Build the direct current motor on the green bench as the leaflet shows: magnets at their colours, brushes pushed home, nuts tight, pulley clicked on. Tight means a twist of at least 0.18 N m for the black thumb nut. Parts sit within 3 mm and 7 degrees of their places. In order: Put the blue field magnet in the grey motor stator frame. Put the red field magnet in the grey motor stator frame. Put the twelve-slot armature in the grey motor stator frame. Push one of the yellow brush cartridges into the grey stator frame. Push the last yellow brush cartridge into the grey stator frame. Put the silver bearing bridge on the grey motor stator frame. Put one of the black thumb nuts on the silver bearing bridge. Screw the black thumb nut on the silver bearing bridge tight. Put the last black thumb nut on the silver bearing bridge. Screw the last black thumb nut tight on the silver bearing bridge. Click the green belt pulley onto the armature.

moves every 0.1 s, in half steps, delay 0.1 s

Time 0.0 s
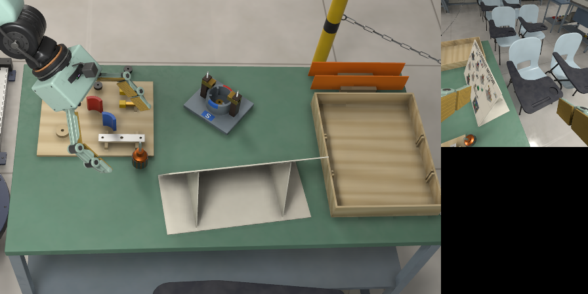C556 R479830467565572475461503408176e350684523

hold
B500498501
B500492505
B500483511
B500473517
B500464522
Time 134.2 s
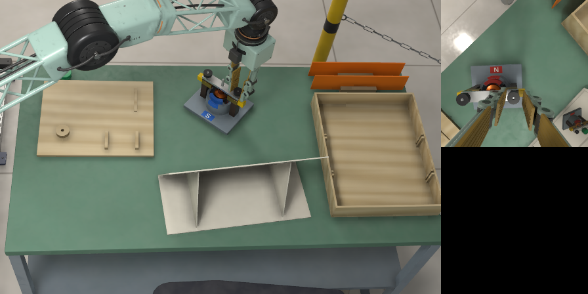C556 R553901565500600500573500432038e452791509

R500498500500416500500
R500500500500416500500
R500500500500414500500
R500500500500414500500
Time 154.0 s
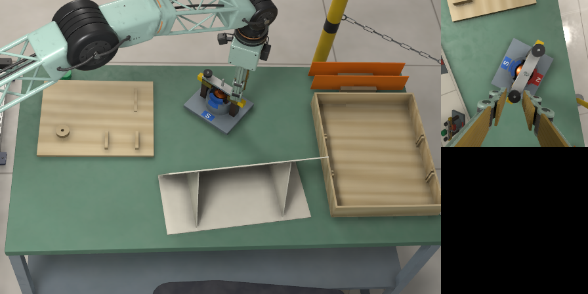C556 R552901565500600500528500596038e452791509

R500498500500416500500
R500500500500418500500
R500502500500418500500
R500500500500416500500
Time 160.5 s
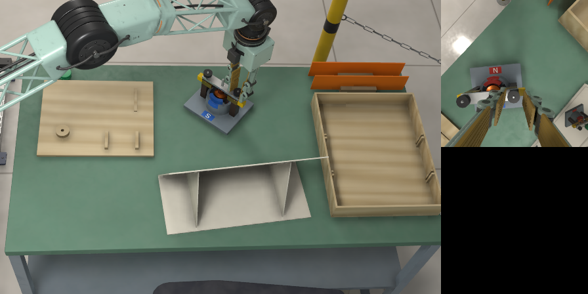C556 R553901565500600500566500425038e452790508

R499500502500474500500
R500500500500442500500
R500500500500422500500
R500500500500416500500
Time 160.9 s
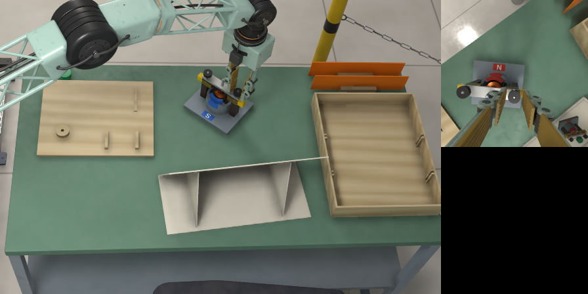C556 R552901565500600500583500444038e452790509

R500500500500416500500
R500500500500416500500
R500500500500416500500
R500500500500416500500
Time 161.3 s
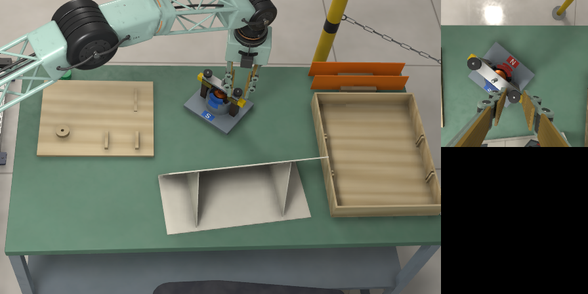C556 R552901565500600501600500494038e452790509

R500500500500416500500
R500500500500418500500
R500500500500418500500
R500500500500416500500
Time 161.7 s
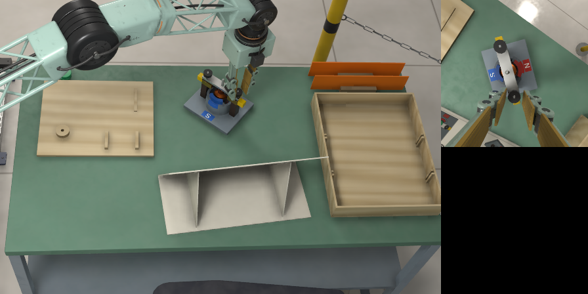C556 R552901565500600500586500552038e452791509

R500500500500416500500
R500500500500416500500
R500500500500416500500
R500500500500416500500
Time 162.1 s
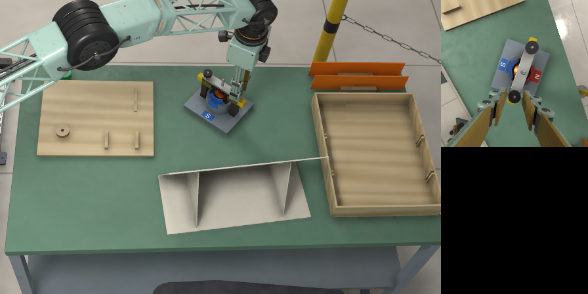C556 R552901565499600500534500594038e452791509

R500500500500416500500
R500502500500418500500
R500500500500418500500
R500500500500416500500
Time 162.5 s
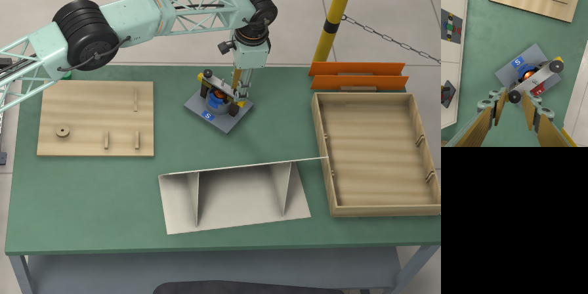C556 R552901565499600500475500597038e452792509

R500500500500416500500
R500500500500416500500
R500500500500416500500
R500500500500416500500
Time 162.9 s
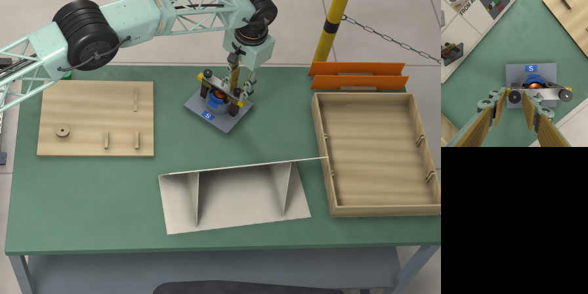C556 R552901565499600500424500565038e452792509

R500500500500416500500
R500500500500418500500
R500500500500418500500
R500500500500416500500
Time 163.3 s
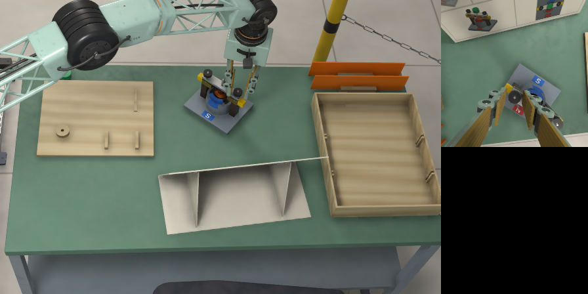C556 R552901565500600499402500518038e452792509

R500500500502416501500
R500500500502416501500
R501500498500416500500
R500500500500434500500
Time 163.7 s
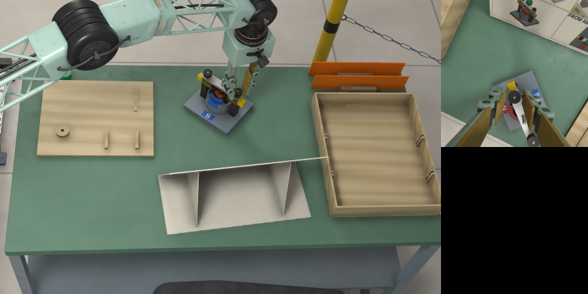C556 R552901565500600500412500452038e452791509

R500500500500466500500
hold
hold
hold
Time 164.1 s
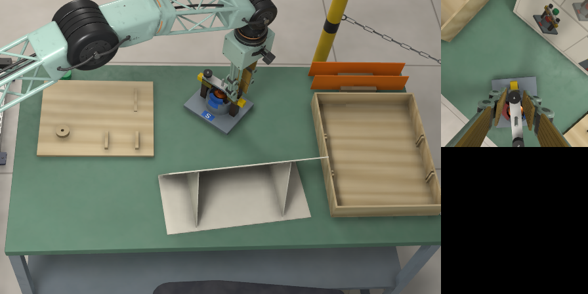C556 R552901565500600500426499433038e452791509

R500500500500502500478
hold
hold
hold
hold
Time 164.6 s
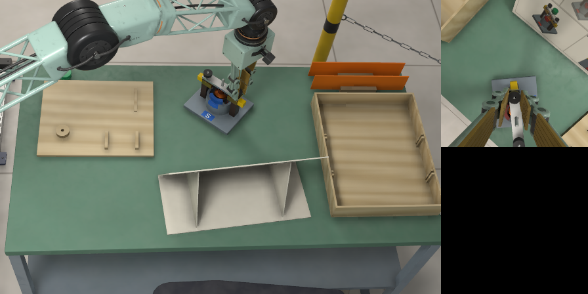C556 R552901565500600500425500434026e452791509

hold
R500500500500518500500
R500500500500550500500
R500500500500576500500
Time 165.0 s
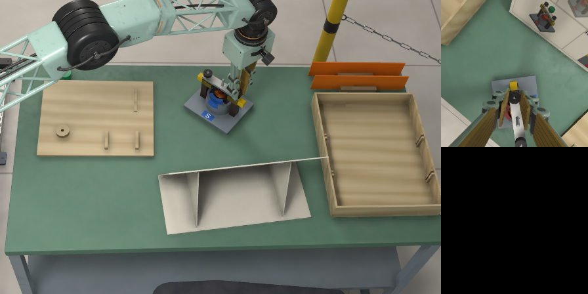C556 R552901565500600500419499441025e452791509

R500500500500586500500
R500500500500586500500
R500500500500586500500
R502500501500586500500
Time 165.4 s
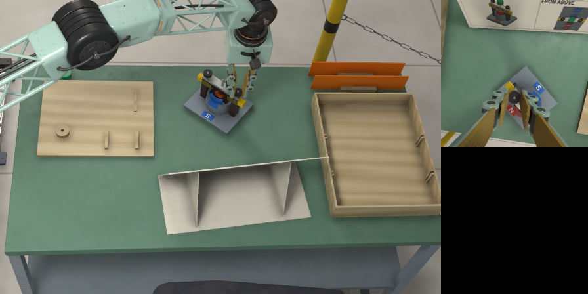C556 R552901565500600500400500497025e452791509

R502500501500586500500
R502500501500584500500
R502500501500584500500
R502500501500586500500
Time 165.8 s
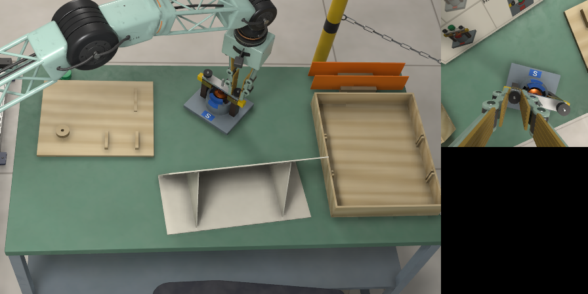C556 R552901565500600500413500549025e452791509

R502500501500586500500
R502500501500586500500
R502500501500586500500
R502500501500586500500
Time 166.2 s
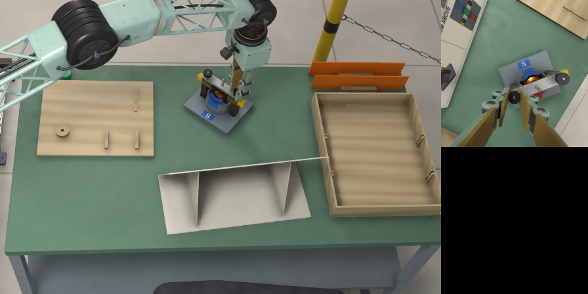C556 R552901565500600500464500593025e452791509

R502500501500584500500
R503500499500584500500
R503498499500586500500
R503498499500586500500
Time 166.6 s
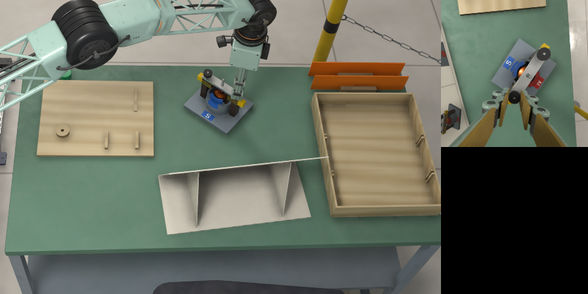C556 R552901565500600500525500597025e452790509

R503498499500586500500
R503498499500586500500
R503498499500586500500
R503498499500584500500
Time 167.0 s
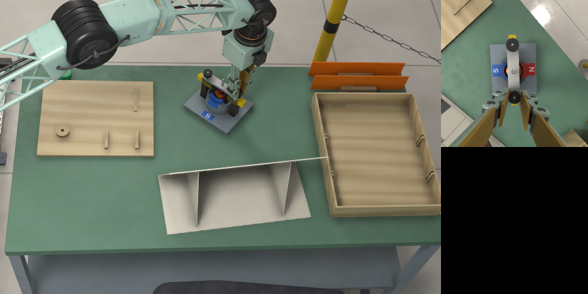C556 R552901565500600501576500564025e452790509

R503498499500580500500
R503498499500572500500
R503498499500566500500
R501498498500562500500
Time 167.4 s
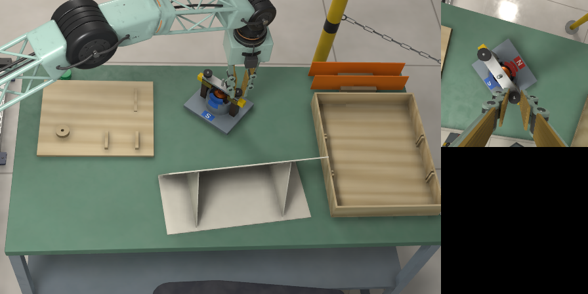C556 R552901566500600501598500521025e452790509

R501498498500560500500
R501498498500560500500
R501498498499562502500
R501498498499564502500
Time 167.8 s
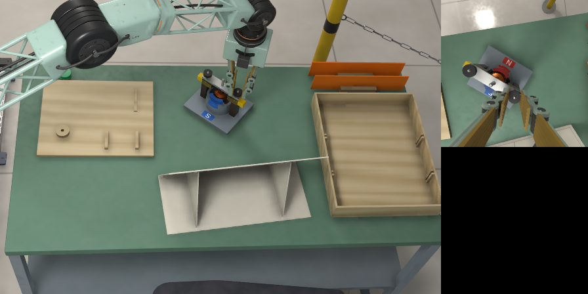C556 R552901565500600501598500478026e452790509

R502500501498552499500
R502500501499528497500
hold
hold
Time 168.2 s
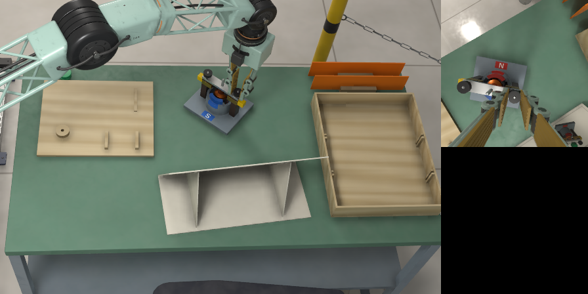C556 R552901565500600500584500446027e452791509

R502500501500500500528
hold
hold
hold
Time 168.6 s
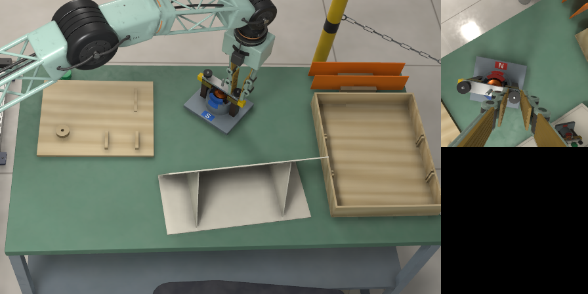C556 R552901565500600500584500446029e452791509

hold
hold
R498498499
R498482499
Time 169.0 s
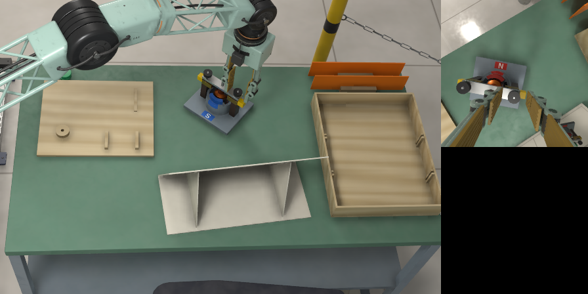C556 R553901565500600500584500446056e452791509

R498460499
R483442501505494504500
R461442504511488510500
R429458506521480520500
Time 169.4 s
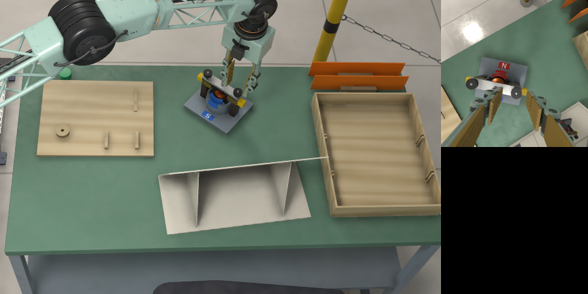C556 R551895566499600501585501448056e451786508

R400478509529472526500
R386496509536468531500
R381500511541470530500
R383504510547472530500
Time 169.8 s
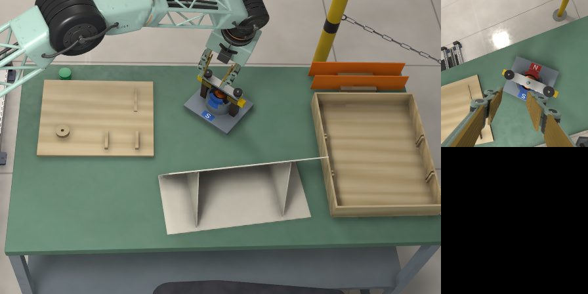C556 R533889567485597517591521465056e447770501

R381508511552476528500
R383510510557480525500
R382512512560486522500
R385514511558492517500
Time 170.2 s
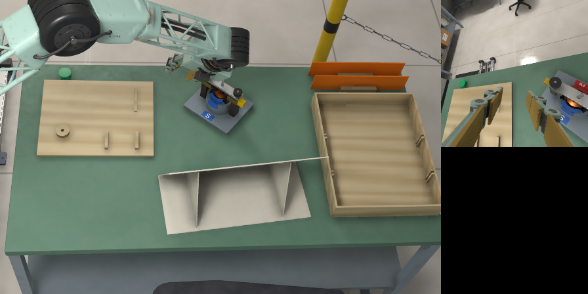C556 R506891570464581547590543495056e446760491

R387516511555498512500
R385514511553504507500
R387518511547510503500
R385520511539514496500
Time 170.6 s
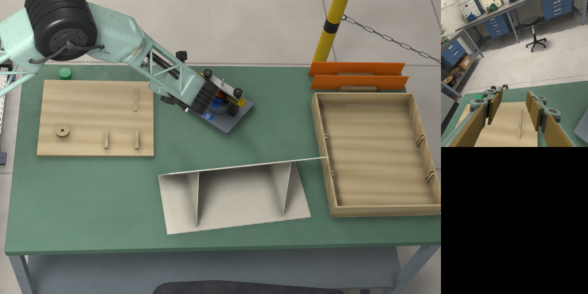C556 R483894573462557573589544511056e445755484

R385520511530514491500
R385522511520514485500
R386526513513514481500
R384526512506510477500
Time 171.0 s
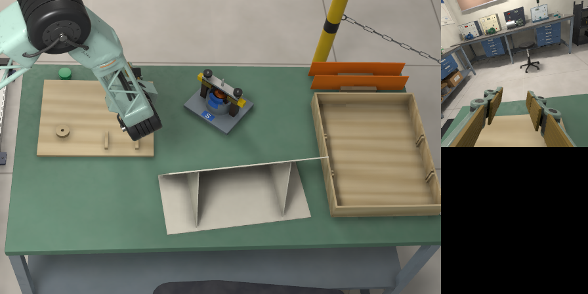C556 R460898575477544587594533508056e442751485

R386528513500506475500
R387528511492500474500
R388532514487496475500
R390534514487494475500
